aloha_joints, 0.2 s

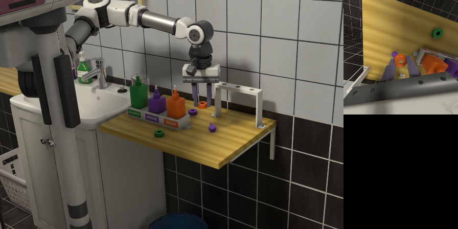R joints -11 109 94 110 74 80 -112, 580 -326 824, 1 0 -100, -27 96 0, 30. Torso joints 502. Base. Camera -685 -855 1363, 82 42 -39, 43 -90 -5
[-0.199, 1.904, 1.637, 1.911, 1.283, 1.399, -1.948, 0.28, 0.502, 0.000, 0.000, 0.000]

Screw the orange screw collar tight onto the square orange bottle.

[-0.339, 1.901, 1.523, 1.958, 1.251, 1.493, -2.365, 0.00, 0.502, 0.000, 0.000, 0.000]
